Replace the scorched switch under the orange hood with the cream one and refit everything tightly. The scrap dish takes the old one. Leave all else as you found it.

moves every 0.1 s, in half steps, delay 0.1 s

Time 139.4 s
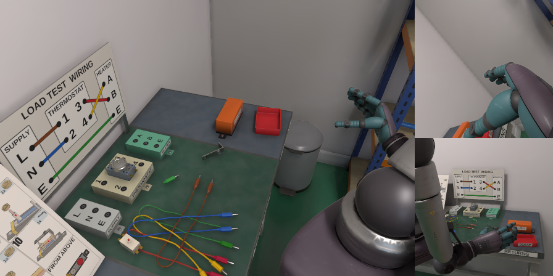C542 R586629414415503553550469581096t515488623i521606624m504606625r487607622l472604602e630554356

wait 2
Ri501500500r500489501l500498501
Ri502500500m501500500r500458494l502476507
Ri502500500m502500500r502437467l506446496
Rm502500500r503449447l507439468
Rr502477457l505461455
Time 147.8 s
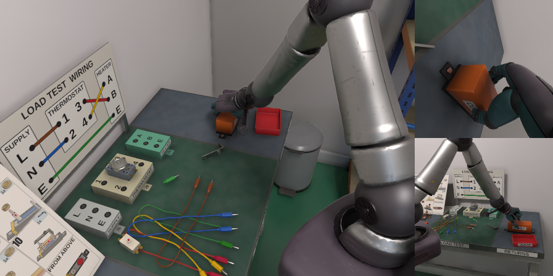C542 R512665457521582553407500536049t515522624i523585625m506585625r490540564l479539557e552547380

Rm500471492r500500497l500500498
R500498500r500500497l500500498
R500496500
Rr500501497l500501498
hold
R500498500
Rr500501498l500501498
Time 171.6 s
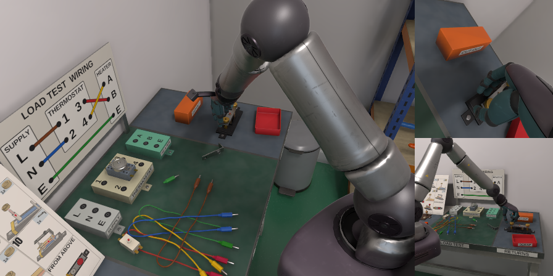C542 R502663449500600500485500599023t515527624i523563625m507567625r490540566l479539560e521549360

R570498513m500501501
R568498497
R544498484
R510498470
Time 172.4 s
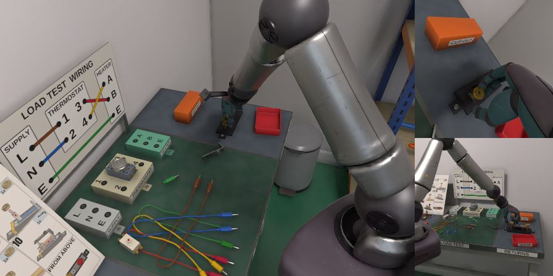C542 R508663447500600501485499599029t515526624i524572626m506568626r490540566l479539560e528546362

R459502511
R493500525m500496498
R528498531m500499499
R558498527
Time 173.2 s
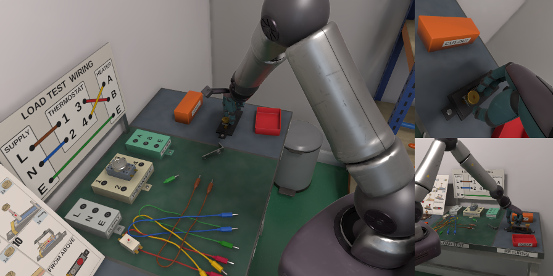C542 R512663451500600500485500599026t515526624i523567625m507567625r490540566l479539560e529547365

R474498467
R444498473
R433500484i500499500
R435502498i500494499
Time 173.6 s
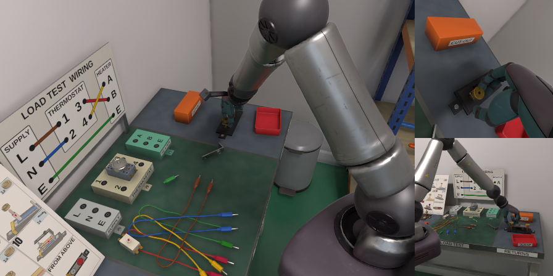C542 R508663447500600500485499599029t515526624i524572626m506568625r490540566l479539560e528546362

R459500511i500496499
R493500525i500499499m500495499
R530498530i500501500m500499500
R558498527
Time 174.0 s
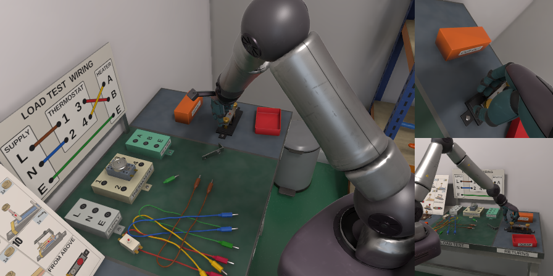C542 R502663449500600500485500599025t515527624i524566625m507567625r490540566l479539560e522549360

R556498511
R527496493
R498496482
Rt500503500
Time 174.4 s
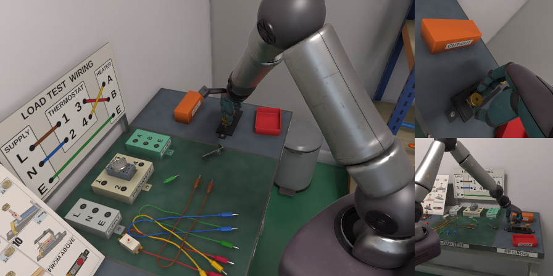C542 R509663450500600500485500599026t515526624i524567625m507567625r490540566l479539560e528547364

R493498491t500501500
hold
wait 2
Rt500505500i500496500m500496500
hold
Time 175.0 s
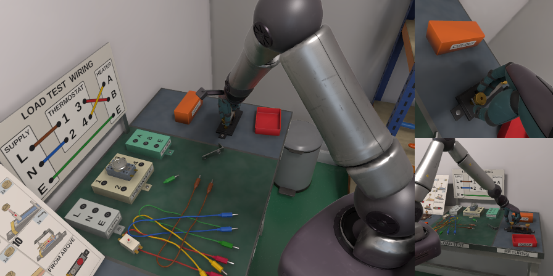C542 R507663449500600500485500599025t515527624i524567625m507567625r490540566l479539560e526547362

Ri500495500m500495500
Rt500499500i500495500m500495500
Rt500504499i500499500m500499500
Rt501513496i499496498m499497498r500501498l500501498
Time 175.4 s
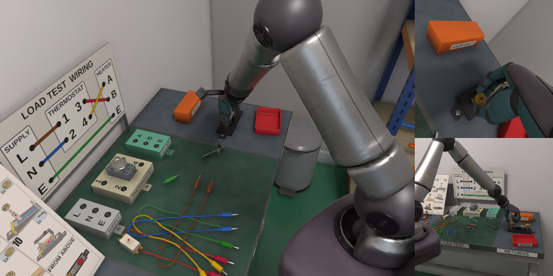C542 R507663449500600500485500599018t515529625i524563626m507562626r490540566l479539560e526547362

Rt502520493i499494497m499494496r500500497l501500497
Rt502520493i498491497m499492496l501500497
Rm500492497r500500497l501500497
Rr500500497
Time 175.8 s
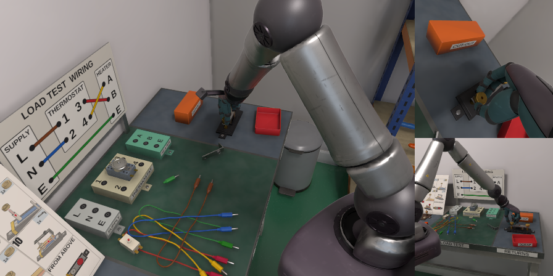C542 R507663449500600500485500599015t515532624i524563625m506562624r490540563l479539557e526547362

Rr500500497l500500498
Rr500500497l500500498
hold
Rr500501497l500501498
hold
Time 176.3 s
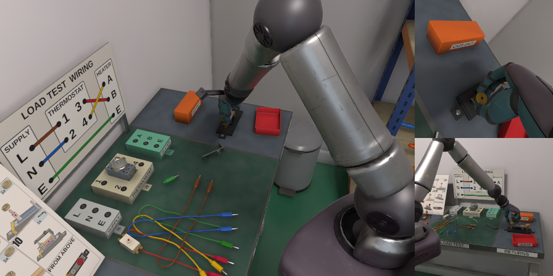C542 R507663449500600500485500599015t515532624i523563625m506562625r491540559l479539554e526547362

R502496500
R502490500t501518494r499501499l500501499
R502488500
R502488500
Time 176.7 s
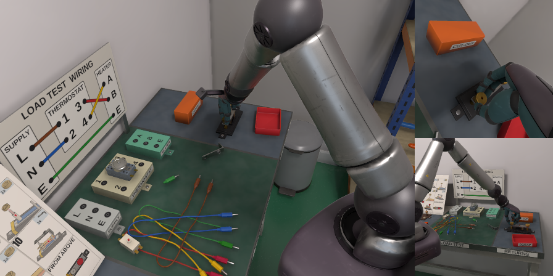C542 R507663449500600500485500599015t515532624i523563625m506562625r490541557l479541552e526547362

R502486500500498500500r500502499l500501499
R500480500500496500500
R494478503500488500500
R486484504500474500500
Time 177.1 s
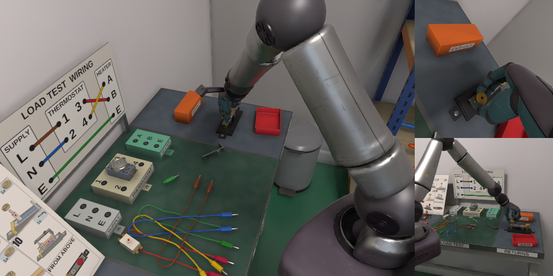C542 R507660449500600500484500599015t515532624i523563625m506562625r490543556l478542551e527546361

R477490509500458500500
R470496514498442500500
R462500517498432500500
R458502519500426502500
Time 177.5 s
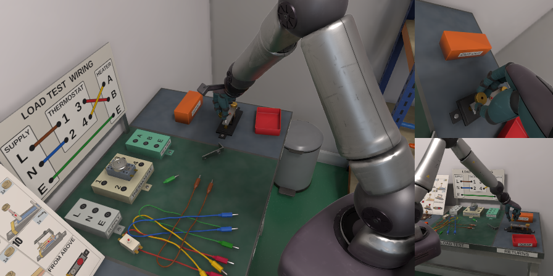C542 R504659450501600500464501593015t515532624i523563625m506562625r490543556l478542551e538543368

R456514518500426502500e614544603
R458532517500428502500e598566605
R464548515500438502500e577578597
R473560511501452504500e557580584
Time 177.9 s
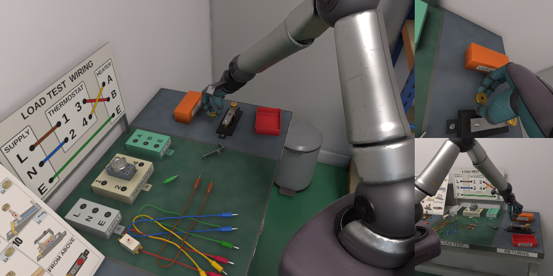C542 R496661453501600500429501570015t515532624i523563625m506562625r490543556l478542551e557549385

R485558508501468504500
R492546503
R496530499
R498514498500498500500
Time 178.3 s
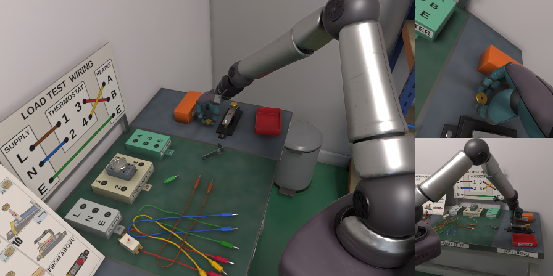C542 R493671455500600500415500552015t515532624i523563625m506562625r490543556l478542551e564560396

hold
R502500498
hold
hold
Rt501509498i500495499m500496499
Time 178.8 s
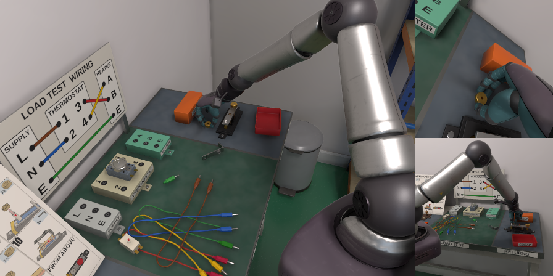C542 R492673455500600500414500552015t515532624i523563625m506562625r490543556l478542551e564562397

Rt499500500i500499500m500499500
Rt500498500i500502500m500502500
Rt500496500i499505500m500504500
Rt501494500i500507500m500507500r500499502l500499501
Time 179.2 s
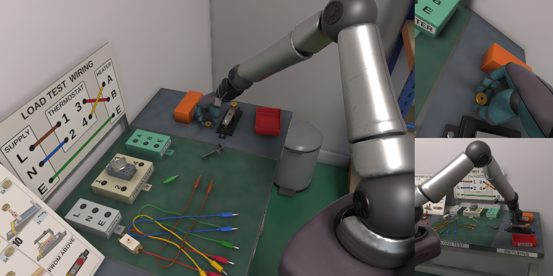C542 R493672455500600500414500552018t514530624i524564625m506563625r490543556l478542551e564562397

Rr500497503l501497503
Ri500504500r500499505l500499504
Rm500501500r500499504l500499503
R500494498i500501500l501499506
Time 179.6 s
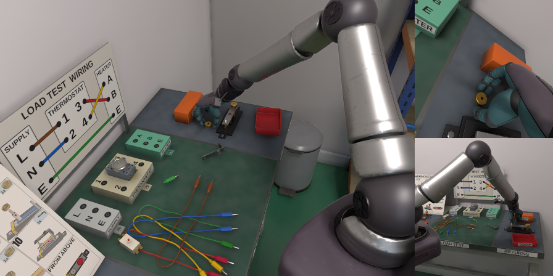C542 R493672455500600500414500552030t515525624i523570625m506570625r490541559l478540553e564562397

R500482498r500500502
R502462500i500499500r500500502
R508440503r500500502
R522428513r500500502
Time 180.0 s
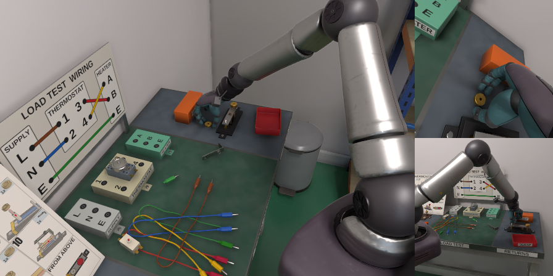C542 R492670455500600500414500552031t515524624i523571625m506570625r490541563l479539559e564560396

R541430525r500500502
R564444540r500500502
R585466554
R592484559
